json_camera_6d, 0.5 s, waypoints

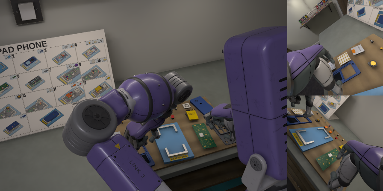R 238 124 983, 0 78 63, -65 -48 59, 26, tips 16 19 107, 16 75 108, 6 44 75, -10 40 66. L -9 149 935, 3 76 64, 92 -28 29, 39, tips 15 -10 116, 15 -85 122, 6 -43 74, -10 -40 66. Base. Camera 761, 0 -78 -63
{"right": {"position": [0.238, 0.124, 0.983], "rotation": [-0.761, 0.404, -0.507, -0.648, -0.479, 0.592], "gripper": 0.026, "thumb": [0.016, 0.019, 0.107], "index": [0.016, 0.075, 0.108], "middle": [0.006, 0.044, 0.075], "ring": [-0.010, 0.040, 0.066]}, "left": {"position": [-0.009, 0.149, 0.935], "rotation": [-0.399, -0.581, 0.709, 0.916, -0.281, 0.286], "gripper": 0.039, "thumb": [0.015, -0.010, 0.116], "index": [0.015, -0.085, 0.122], "middle": [0.006, -0.043, 0.074], "ring": [-0.010, -0.040, 0.066]}, "base": [0.000, 0.000, 0.000]}

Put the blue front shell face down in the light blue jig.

{"right": {"position": [0.238, 0.123, 0.983], "rotation": [-0.761, 0.404, -0.507, -0.648, -0.479, 0.592], "gripper": 0.026, "thumb": [0.016, 0.018, 0.107], "index": [0.016, 0.075, 0.108], "middle": [0.006, 0.044, 0.075], "ring": [-0.010, 0.040, 0.066]}, "left": {"position": [-0.009, 0.149, 0.936], "rotation": [-0.398, -0.582, 0.709, 0.917, -0.280, 0.285], "gripper": 0.020, "thumb": [0.016, -0.026, 0.107], "index": [0.017, -0.068, 0.109], "middle": [0.006, -0.043, 0.072], "ring": [-0.010, -0.041, 0.064]}, "base": [0.000, 0.000, 0.000]}
